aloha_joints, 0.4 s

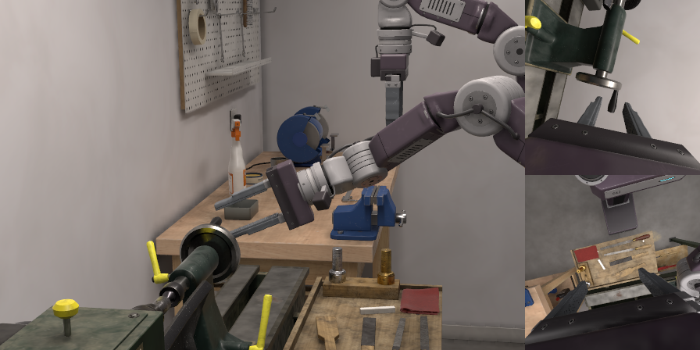R joints 1 22 48 0 109 -1, 427 -197 411, 0 0 -100, 0 100 0, 110. L joints -26 44 80 -103 34 28, 706 35 278, 92 16 -36, 37 2 93, 46. Torso joints 715. Camera 334 1461 646, 21 -96 -19, -98 -21 -2
[-0.447, 0.771, 1.401, -1.802, 0.593, 0.490, 0.42, 0.023, 0.388, 0.846, 0.000, 1.907, -0.022, 1.00, 0.715]

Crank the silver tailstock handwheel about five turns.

[-0.398, 0.868, 1.280, -1.871, 0.543, 0.500, 0.42, 0.023, 0.385, 0.849, 0.000, 1.907, -0.023, 1.00, 0.715]
